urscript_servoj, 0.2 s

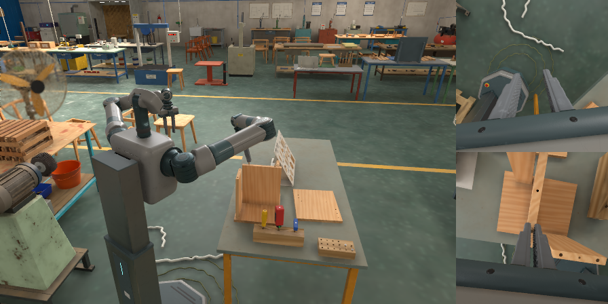R joints 103 23 -108 91 -90 86 -53, 675 -150 336, 13 -23 -97, -87 -50 0, 6. L joints 107 64 -96 104 -80 97 115, 557 419 416, 0 0 -100, 96 -26 0, 42. Torso joints 815. Base. Camera -733 -1131 1220, 70 57 -44, 63 -78 -1
servoj([1.8064, 0.4016, -1.8878, 1.5913, -1.5703, 1.5020, -0.9307]) # right
rq_move(243) # right
servoj([1.8665, 1.1189, -1.6736, 1.8236, -1.4038, 1.6963, 2.0122]) # left
rq_move(172) # left
set_torso([0.815])
set_base([0.000, 0.000, 0.0000])

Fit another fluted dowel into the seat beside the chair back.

servoj([1.7991, 0.4054, -1.8880, 1.5935, -1.5782, 1.4907, -0.9368]) # right
rq_move(255) # right
set_base([0.000, 0.000, 0.0002])
